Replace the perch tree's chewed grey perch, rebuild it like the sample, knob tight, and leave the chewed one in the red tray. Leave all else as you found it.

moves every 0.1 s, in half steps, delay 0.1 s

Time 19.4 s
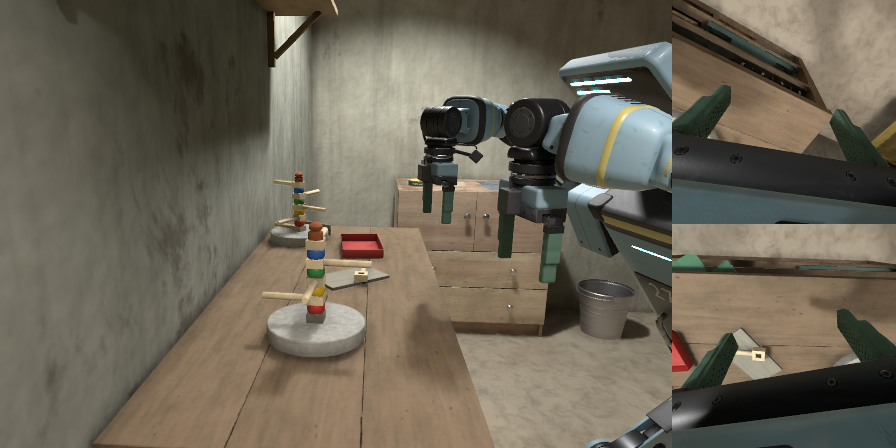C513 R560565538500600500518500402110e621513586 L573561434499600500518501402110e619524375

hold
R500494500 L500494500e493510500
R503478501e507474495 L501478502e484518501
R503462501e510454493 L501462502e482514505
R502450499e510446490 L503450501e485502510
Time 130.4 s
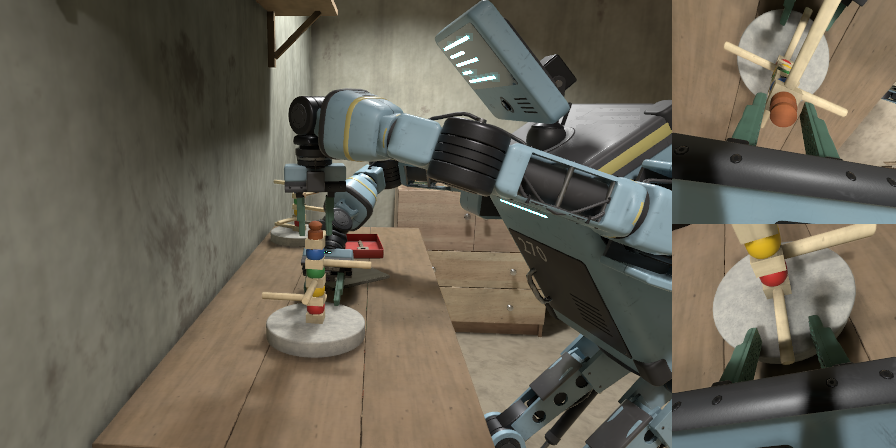C513 R494602498488554417401500514053e537544606 L491560481500600500596500529039e548518431

L497502499500382500500
L497502499500382500500
L497502499500382500500
L498502501498382501500
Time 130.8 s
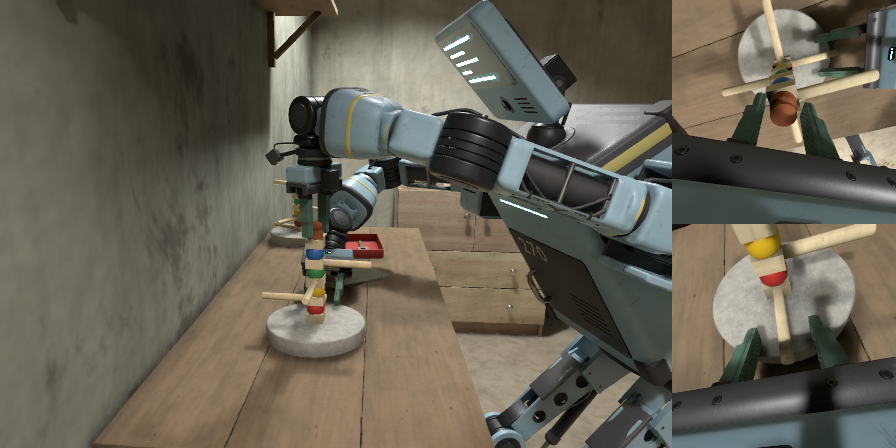C513 R494602498488554417401500514053e537544606 L491560481500600500538500593039e548516431

L498502501498382501500e508484502
L498502501500386500500
L497500499500390500500
L497502499500388500500
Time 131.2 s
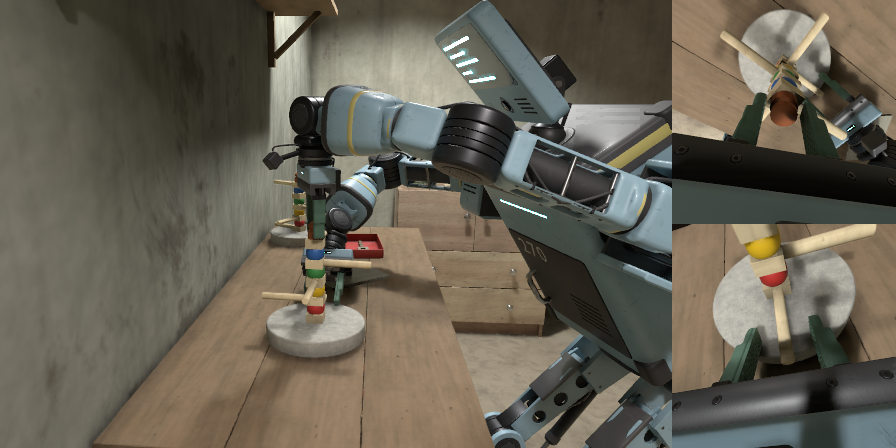C513 R494602498488554417401500514053e537544606 L492560481500600500454500589039e550513432

L497502499500384500500
L497502499500382500500
L498500501500382500500
L498502501500382500500
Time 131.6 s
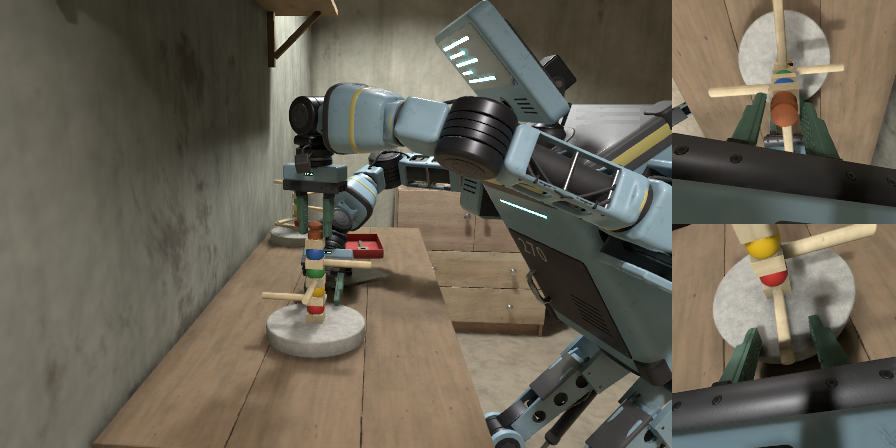C513 R494602498488554417401500514053e537544606 L491560481500600500402499522039e551511432

L497502499499386498480
L497502499499422498500
L497502499500468500500
hold
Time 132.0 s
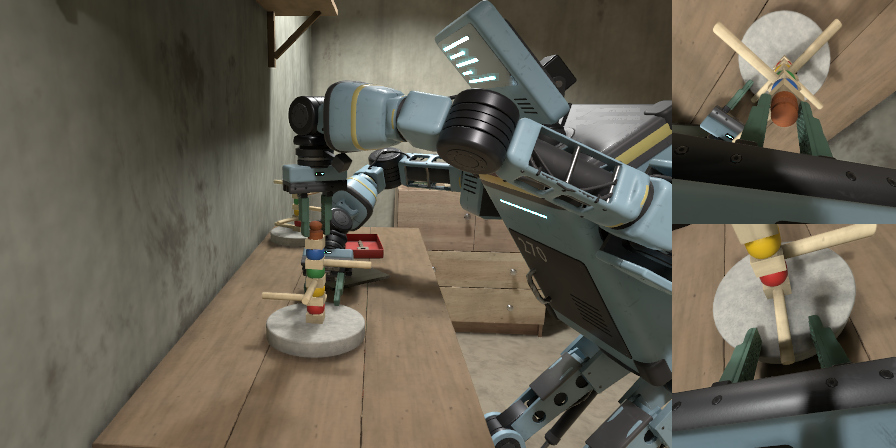C513 R494602498488554417401500514053e537544606 L491560481500600500410500456027e551510433

L500502500500504500500
L500502500500540500500
L500502500500588500500
L498502501500614500500
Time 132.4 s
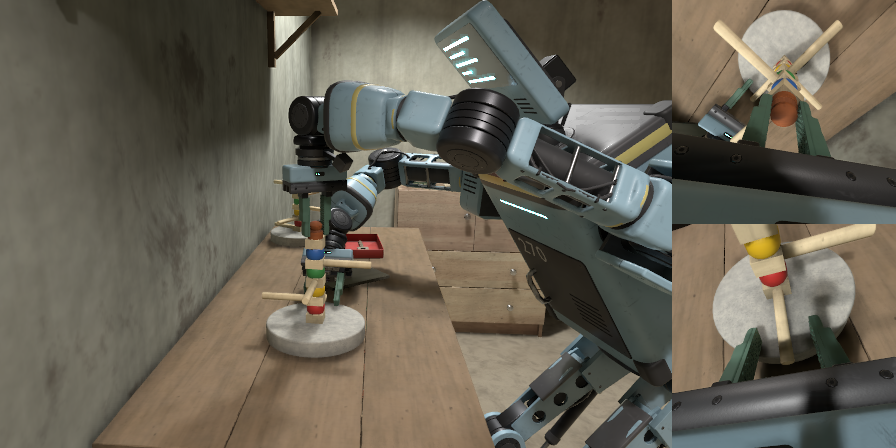C513 R494602498488554417401500514053e537544606 L491560481500600500403500474027e551511432

L498502501500622500500
L498502501502622499500
L500502500502622499500
L500502500500620500500
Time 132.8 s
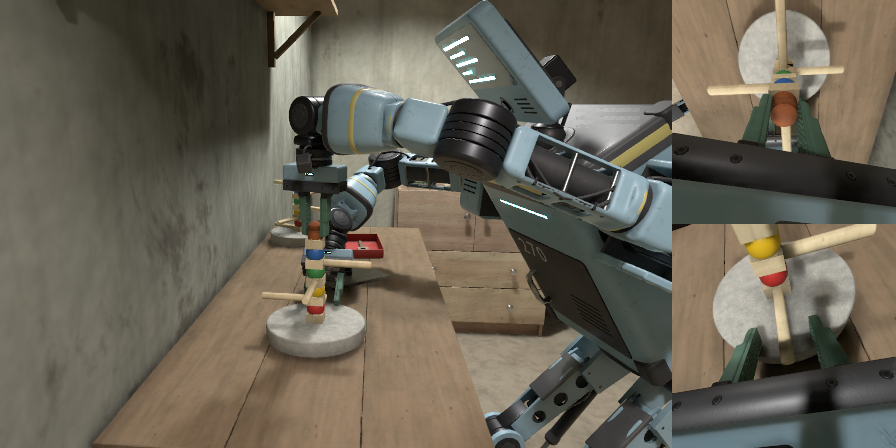C513 R494602498488554417401500514053e537544606 L491560481500600500420500559027e549514431

L498502501499620498500
L498502501501620497500
L498502501501620497500
L498502501502620499500
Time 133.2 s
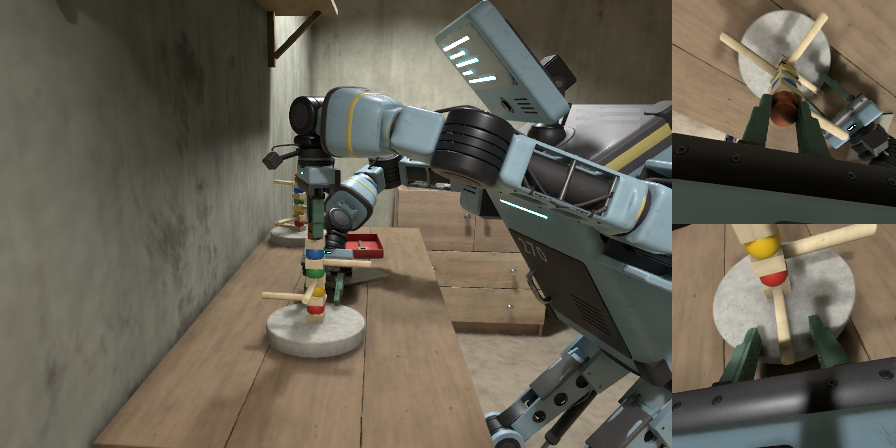C513 R494602498488554417401500514053e537544606 L491560481500600500497500600027e548517431

L498502501502620499500
L498502501502620499500
L498502501502620499500e499502498
L498502501502620499500
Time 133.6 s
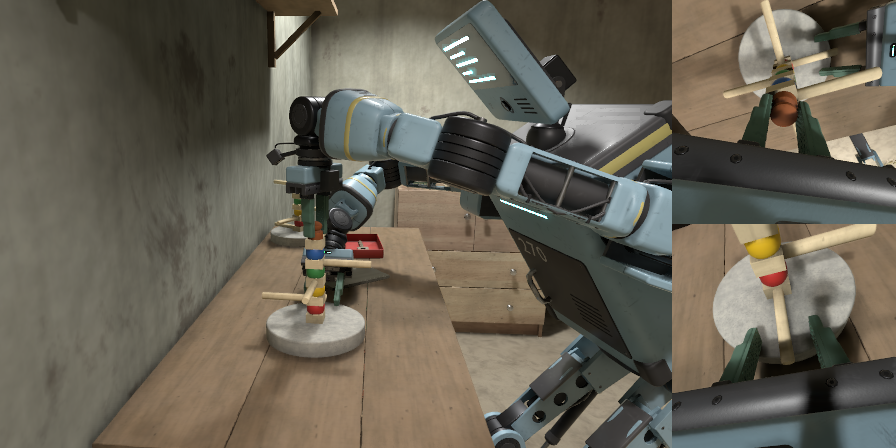C513 R494602498488554417401500514053e537544606 L491560481499600500576501565027e548518430

L498502501501620497500
L498502501501618497500
L498502501501616497500
L498502501501614497500
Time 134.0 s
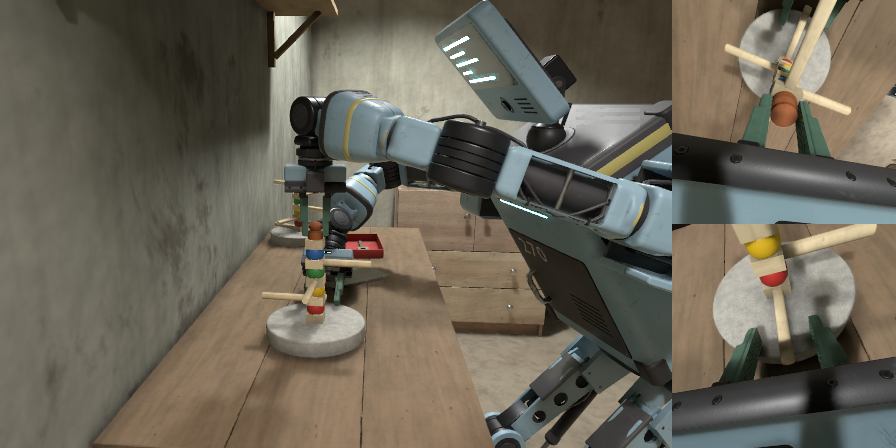C513 R494602498488554417401500514053e537544606 L491560481499600500600501492027e547519430

L498502501501614497500
L498502501501614497500
L498502501499614498500
L498502501499614498500
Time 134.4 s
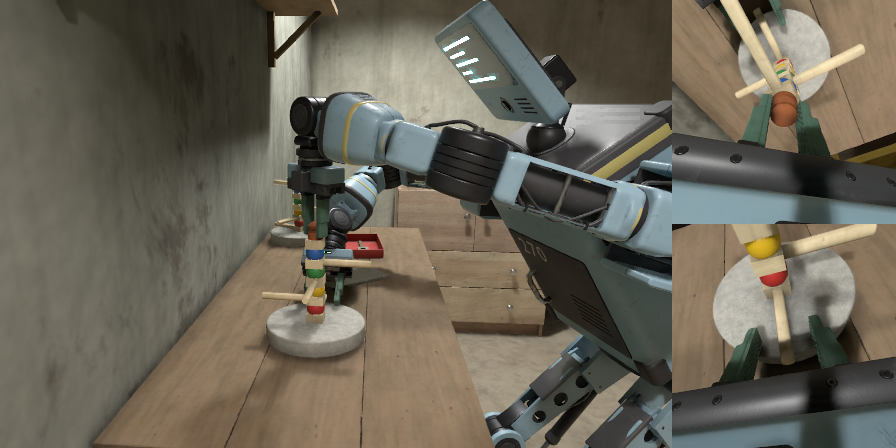C513 R494602498488554417401500514053e537544606 L491560481499600500551501414027e547522430

L500502500499614498500
L500500500499614498500
L498500501499616498500
L498500501499598498500
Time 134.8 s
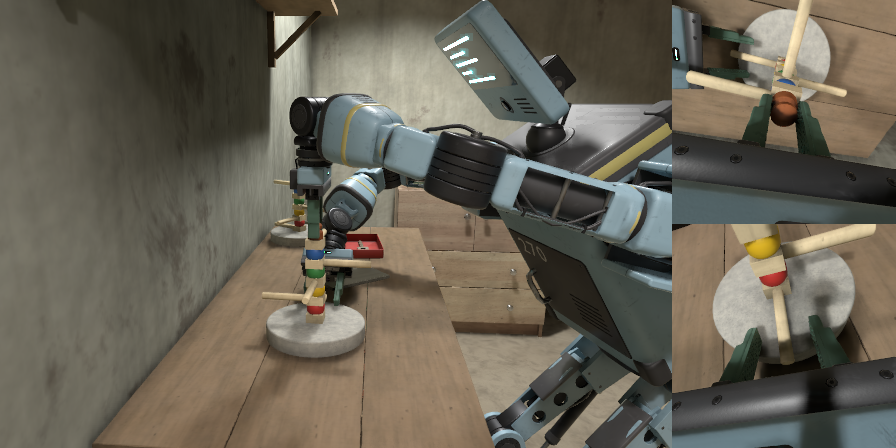C513 R494602498488554417401500514053e537544606 L491560481499600501468500405027e546523430

L498500501499552498500
hold
L500500500500502500500
hold
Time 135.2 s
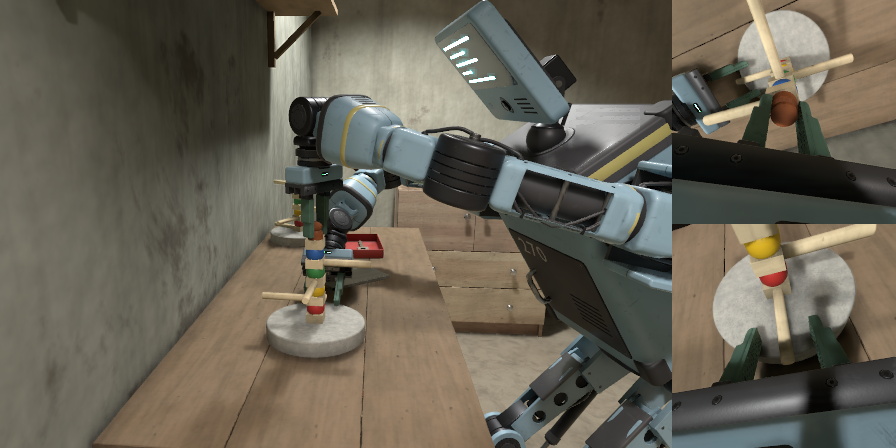C513 R494602498488554417401500514053e537544606 L491560481500600500438500422027e546524430

hold
L498500501500500500512
hold
hold
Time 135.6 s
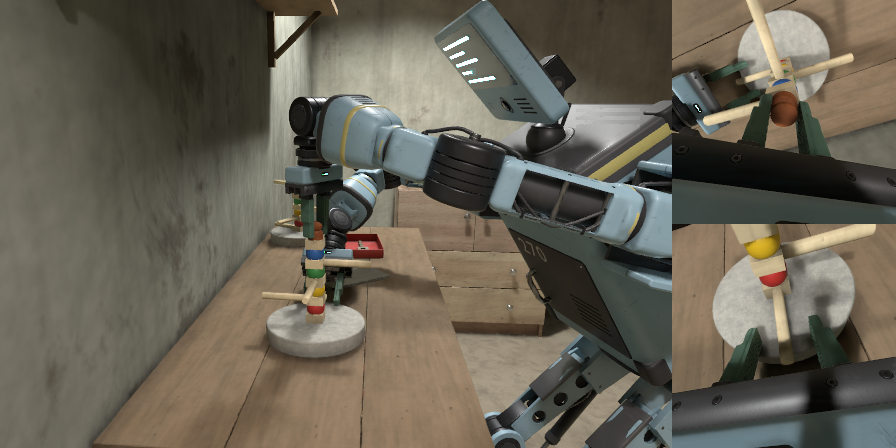C513 R494602498488554417401500514053e537544606 L491560481500600500437500422039e546524430

hold
L497502499500482500500
L497502499500440500500
L497502499500404500500e501488502
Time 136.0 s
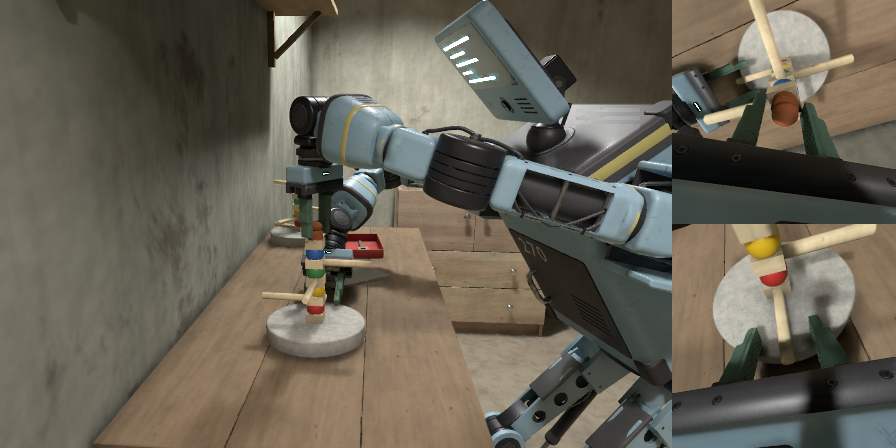C513 R494602498488554417401500514053e537544606 L491560481499600500447500415039e546523430

L497502499499390498500
L497502499500388500500
L498502501500388500500
L497502499500388500500
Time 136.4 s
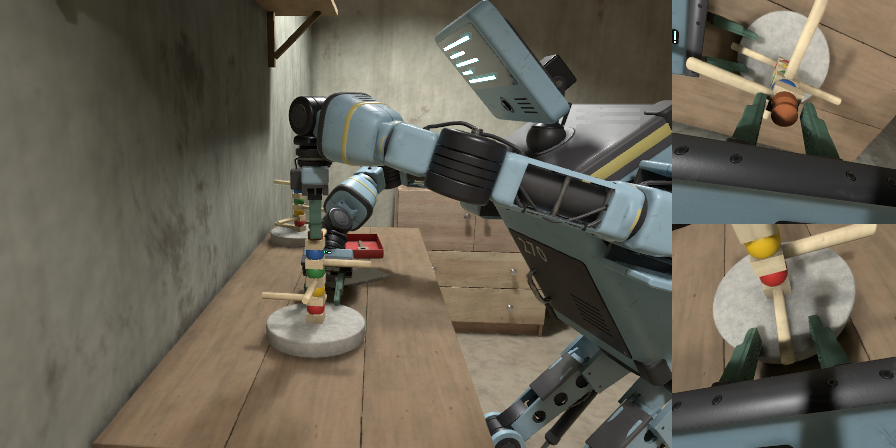C513 R494602498488554417401500514053e537544606 L491560481500600500525500403039e547522430

L497502499500390500500
L499502498500390500500
L499500498500388500500
L497500499498388501500
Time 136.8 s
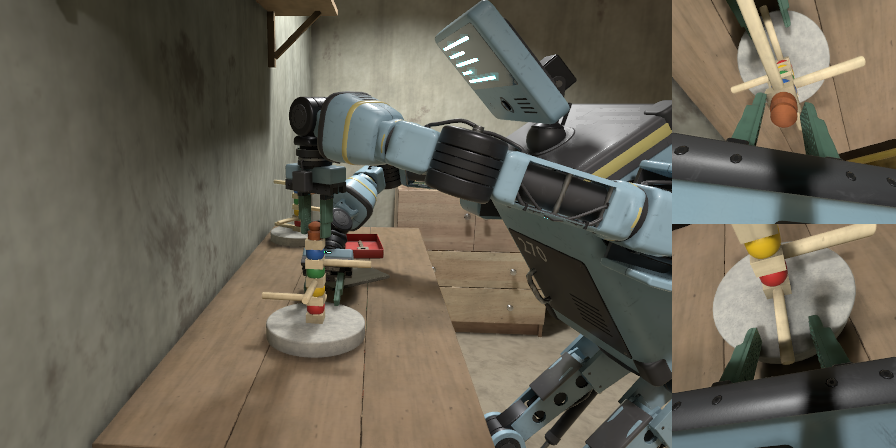C513 R494602498488554417401500514053e537544606 L492560481500600500583500444039e547521430

L497502502498390501500
L497502502500390500500
L497502499500388500500
L497502499500388500500e506488498
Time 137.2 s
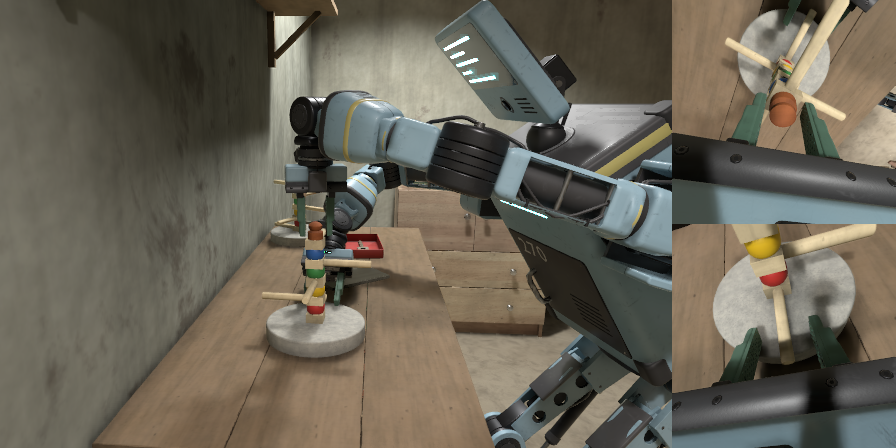C513 R494602498488554417401500514053e537544606 L491560481500600500597500524039e547520430

L498502501500390500500
L497500499500390500500
L497502499500388500500
L497502499500388500500
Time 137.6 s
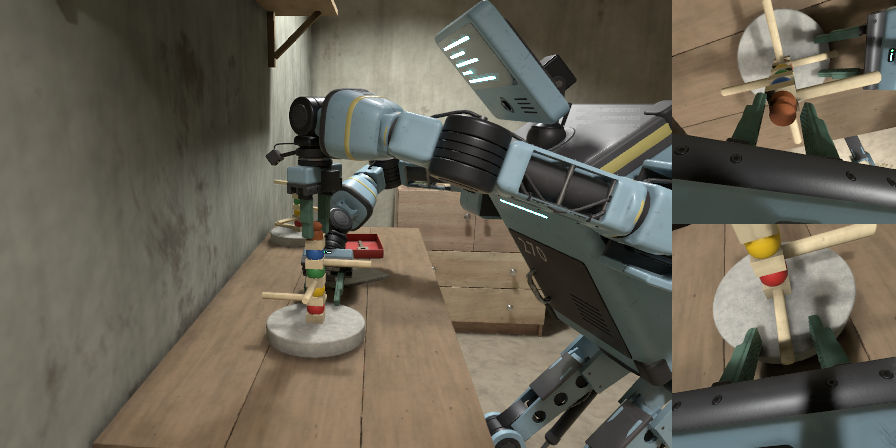C513 R494602498488554417401500514053e537544606 L491560481500600500538500593039e548517431

L497502499500388500500
L497500499498390501500
L498500501498390501500
L498502501500388500500e505484507
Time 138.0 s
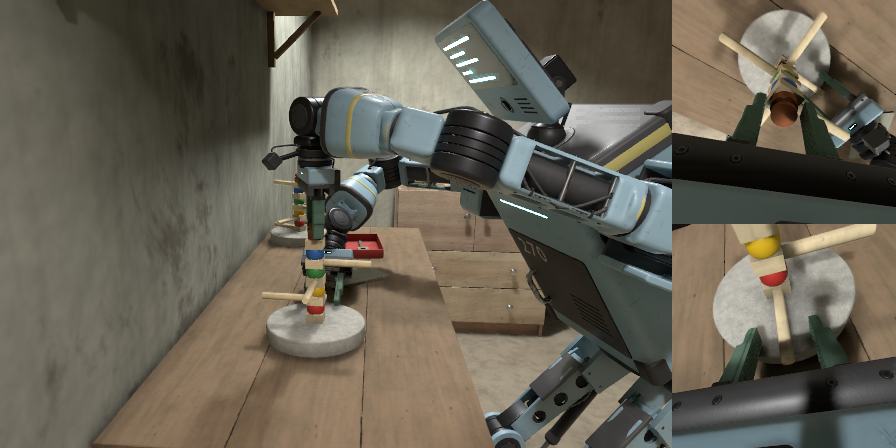C513 R494602498488554417401500514053e537544606 L491560481499600500457500590039e549515431

L497502499500388500500
L497502499500390500500
L498502501500390500500
L498502501500388500500
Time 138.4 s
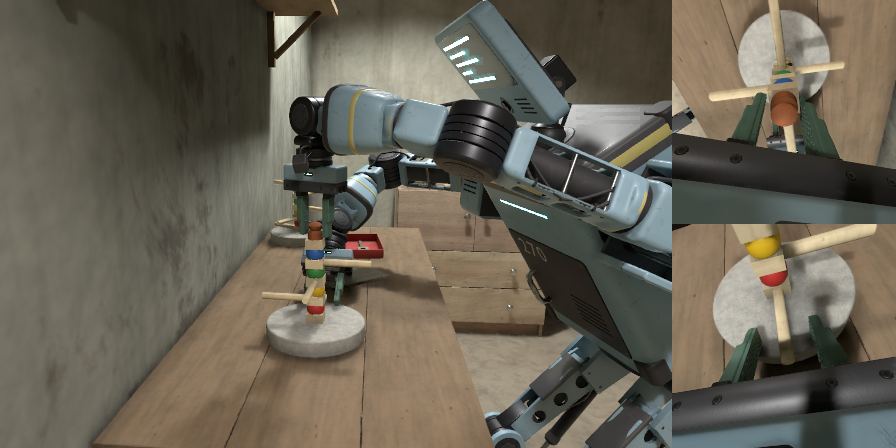C513 R494602498488554417401500514053e537544606 L491560481500600500404500528039e550512432

L497502499500388500500
L497502499500406500500
L497500499500450500500
L497500499500486500500
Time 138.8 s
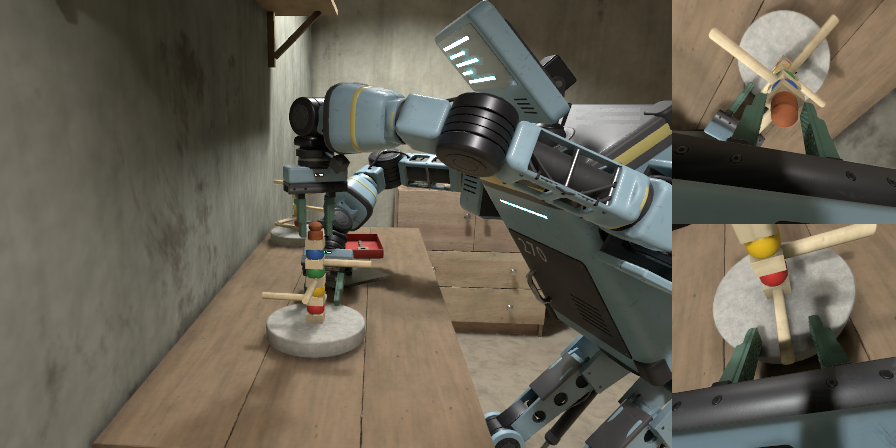C513 R494602498488554417401500514053e537544606 L491560481499600500410499457039e551510432

hold
L497502499500500500480
hold
hold
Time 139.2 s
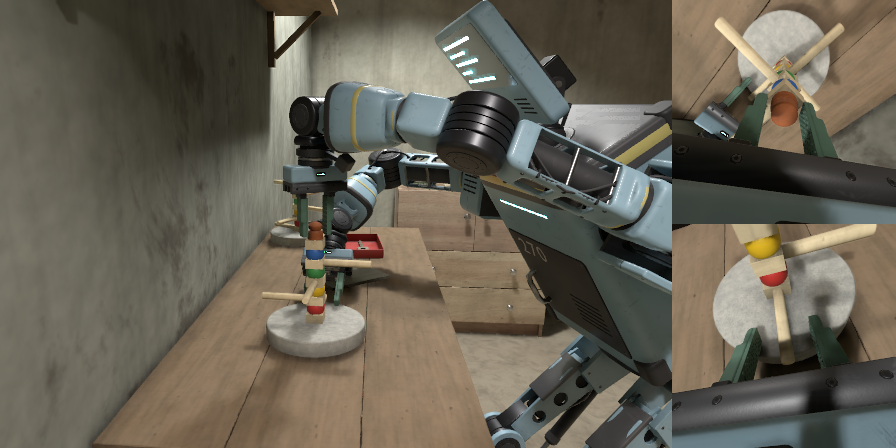C513 R494602498488554417401500514053e537544606 L491560481499600500411499455028e551510432

hold
L498502501499518498500
L498502501501560497500
L498502501502596499500
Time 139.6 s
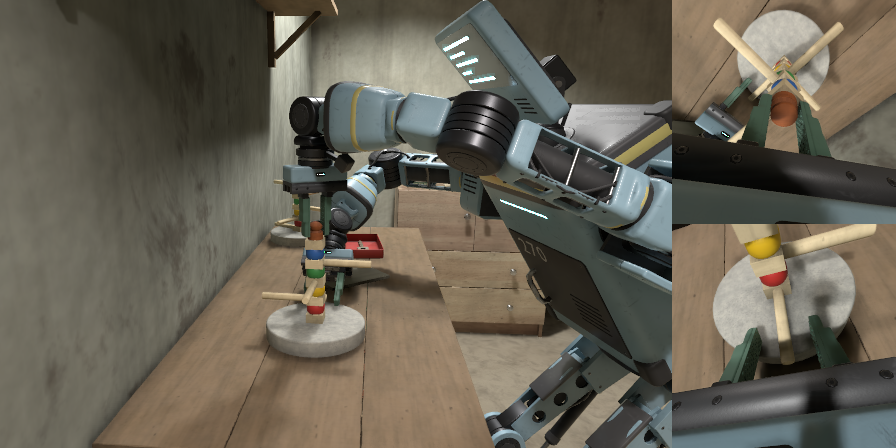C513 R494602498488554417401500514053e537544606 L491560481499600500406499465028e551511432

L498502501502610499500
L498502501501612497500
L498502501501612497500
L500502500501610497500
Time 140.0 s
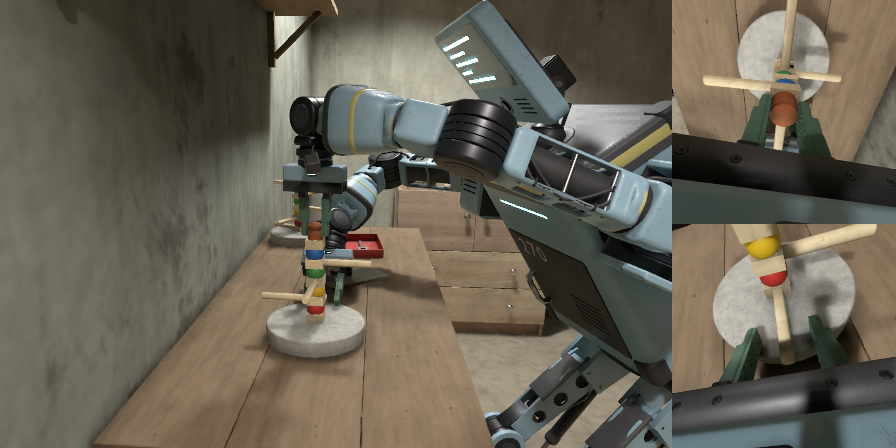C513 R494602498488554417401500514053e537544606 L491560481499600500410499544028e549514431

L500502500501610497500e497506499
L498502501501612497500
L498502501499612498500
L498502501499612498500
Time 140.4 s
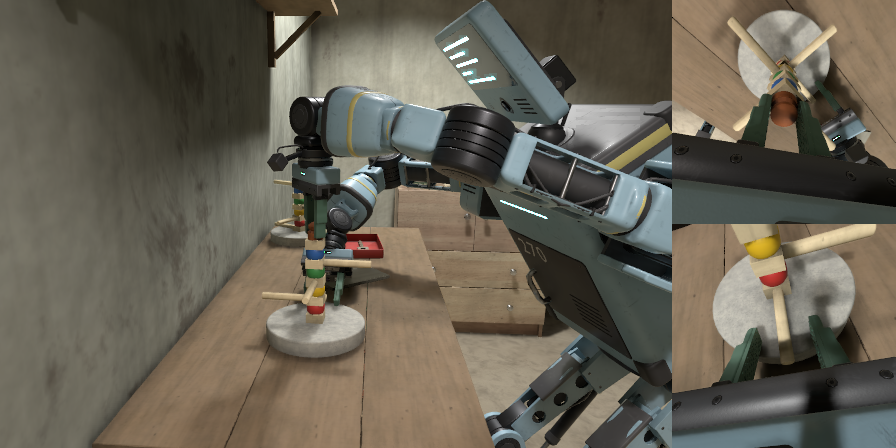C513 R494602498488554417401500514053e537544606 L491560481499600500473499596028e549516431

L500502500499612498500
L500502500499612498500
L498502501499612498500
L498502501499612498500
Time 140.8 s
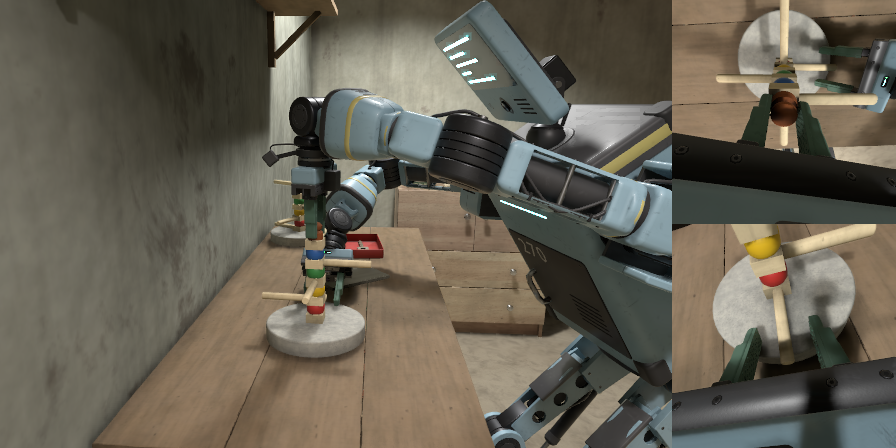C513 R494602498488554417401500514053e537544606 L491560481499600500553500585028e548518430

L498502501500610500500
L498502501500610500500
L498502501500612500500
L498502501502612499500
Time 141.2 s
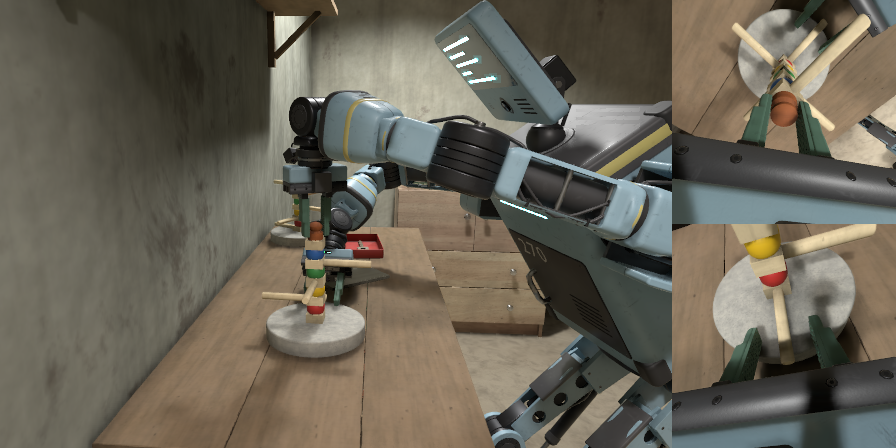C513 R494602498488554417401500514053e537544606 L491560481499600500598501518028e547520430

L498502501501612497500e501500502
L498502501499612498500
L498502501501612497500
L498502501501612497500
